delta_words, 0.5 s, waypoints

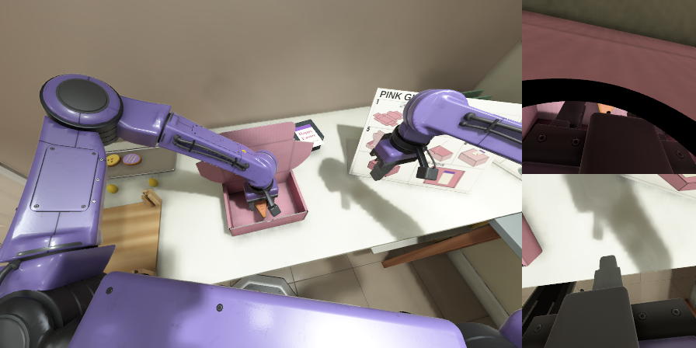R 321 446 296, 0 100 0, 97 0 23, 0. L 0 600 278, 0 100 0, 97 0 23, 54. Base. Head 7 56. Camera 618, 0 83 55, 100 0 0

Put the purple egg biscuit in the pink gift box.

R right 0 L left 7 up 89 near 1 ccw 2 B500500500
